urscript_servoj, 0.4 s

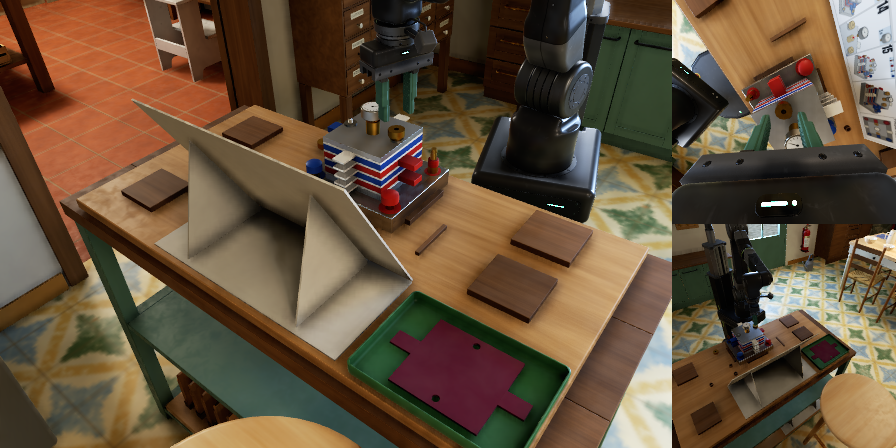R joints 24 16 86 0 78 -76, 409 -229 207, 0 0 -100, 78 -62 -1, 39. Torso joints 328. Base. Camera 1228 34 645, -71 -34 -62, -39 92 -6
servoj([0.4250, 0.2820, 1.4999, 0.0015, 1.3654, -1.3262])
rq_move(165)
set_torso([0.328])
set_base([0.000, 0.000, 0.0000])

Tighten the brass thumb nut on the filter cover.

servoj([0.4254, 0.3089, 1.5672, -0.0004, 1.2643, -2.2615])
set_base([0.000, 0.000, -0.0001])
